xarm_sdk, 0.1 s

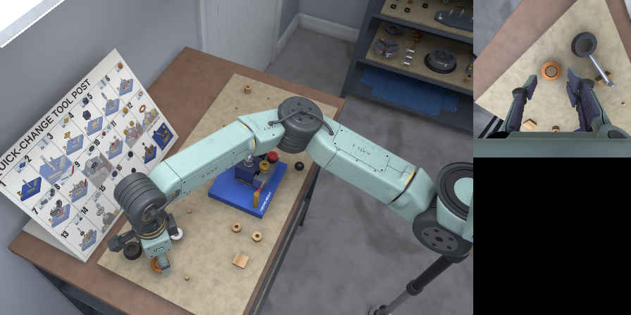R 731 312 58, -1 -1 -100, 80 -60 0, 54. Base. Camera 421 551 906, 28 -53 -80, -87 -48 1
arm.set_servo_cartesian([730.7, 311.9, 57.6, 180.0, 0.5, 53.2])
arm.set_gripper_position(384)
base.move(0.0, 0.0, 0.0)

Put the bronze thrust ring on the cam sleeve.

arm.set_servo_cartesian([734.0, 319.7, 52.3, 179.9, 0.3, 55.3])
base.move(0.0, -0.1, 0.0)
